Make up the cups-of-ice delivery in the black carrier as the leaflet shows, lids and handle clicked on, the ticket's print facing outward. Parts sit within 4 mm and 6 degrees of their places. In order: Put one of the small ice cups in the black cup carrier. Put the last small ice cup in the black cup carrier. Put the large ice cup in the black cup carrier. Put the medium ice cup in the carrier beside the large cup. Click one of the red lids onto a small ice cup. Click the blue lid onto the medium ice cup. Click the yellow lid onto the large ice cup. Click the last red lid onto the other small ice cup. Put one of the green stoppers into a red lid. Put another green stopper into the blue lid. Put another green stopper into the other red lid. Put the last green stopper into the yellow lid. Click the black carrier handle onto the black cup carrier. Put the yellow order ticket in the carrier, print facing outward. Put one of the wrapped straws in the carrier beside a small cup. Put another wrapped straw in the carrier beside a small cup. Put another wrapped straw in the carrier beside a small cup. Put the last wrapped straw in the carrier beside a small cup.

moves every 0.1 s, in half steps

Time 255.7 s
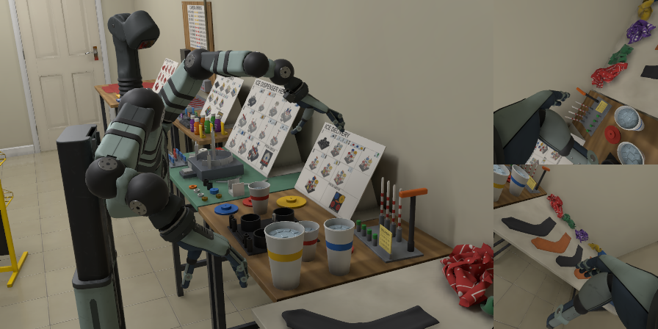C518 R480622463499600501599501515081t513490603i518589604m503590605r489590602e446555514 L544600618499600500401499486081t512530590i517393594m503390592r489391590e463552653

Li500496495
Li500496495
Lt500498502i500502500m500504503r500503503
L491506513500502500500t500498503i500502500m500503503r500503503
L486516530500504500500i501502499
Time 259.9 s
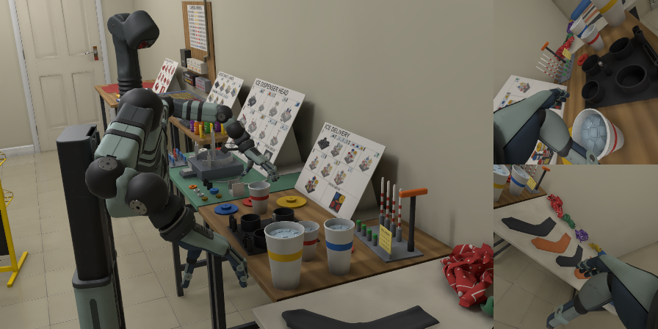C518 R480622463499600501599501515081t513490603i518589604m503590605r489590602e446556513 L501670725500600500416500554081t513528592i518394592m503393594r489393591e416601743

L495542521t500492506i500507506m500509506r500509506
L497540508t500489507i500510507m500511507r500511507
L497528499i500511507m500511507r500511507
L497514499t500494504i500511507m500511506r500511506
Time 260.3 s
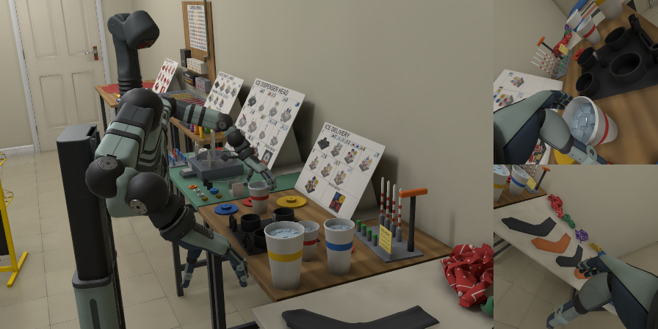C518 R480622464499600501599501515081t513490603i518589604m503590605r489590602e446556513 L501678727500600500416500554081t513518599i518403600m503404602r489404599e418601743

Lt500496502i500511505m500511503r500511504
L498500501t500496502i500512503m500512501r500511502
Lt500494502i500499500m500511500r500511500
Lt500493503m500505500r500509500
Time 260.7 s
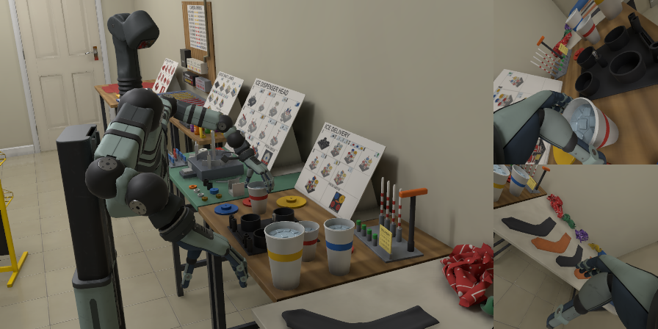C518 R480622463499600501599501515081t513490603i518589604m503590605r489590602e446556513 L501679727500600500416500554081t513512602i518414604m503419605r489418602e418601743

Lt500491502m500505500r500504500
Lt500495501i499500500m500501500r500499500
Lt500492502i500508503m500505501r500498500
Lt500481503i500515504m500509500
